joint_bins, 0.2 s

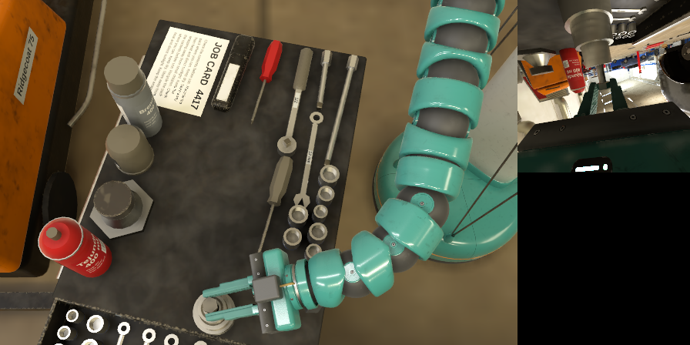R joints 21 29 -24 -2 -79 -21 -86, 943 -175 128, 78 -55 -30, 58 82 0, 23. Torso joints 710. Camera 954 -66 846, -27 -27 -92, -71 71 0

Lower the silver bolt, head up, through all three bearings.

122 124 133 130 119 129 130 28 133
